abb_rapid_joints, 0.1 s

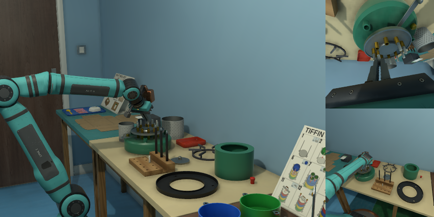R joints 20 -29 128 29 51 -47, 480 -66 173, 62 17 -77, -26 97 0, 7. Camera -800 -1504 614, 68 71 -20, 72 -70 -2
MoveAbsJ [20.2,-29.2,127.7,28.6,50.6,-47.3], vmax, fine, tool0;
g_MoveTo 6.9;

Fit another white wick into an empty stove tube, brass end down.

MoveAbsJ [20.1,-29.1,128.3,28.9,50.0,-47.7], vmax, fine, tool0;
g_MoveTo 0.0;
